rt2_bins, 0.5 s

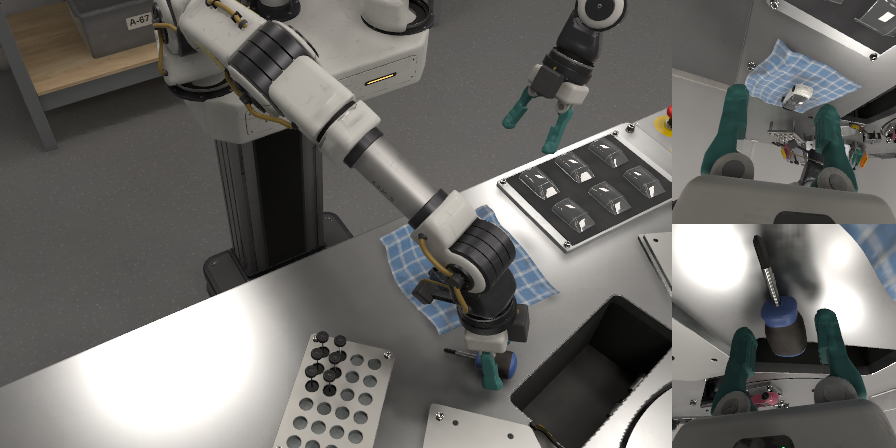R 645 -35 27, 19 19 -96, -68 73 1, 52. L 411 188 135, 9 -47 -88, 98 17 0, 59. Camera 944 -434 788, -58 33 -74, 49 87 0

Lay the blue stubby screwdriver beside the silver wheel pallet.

0 128 129 124 127 128 128 152 128 128 128 128 128 128 47
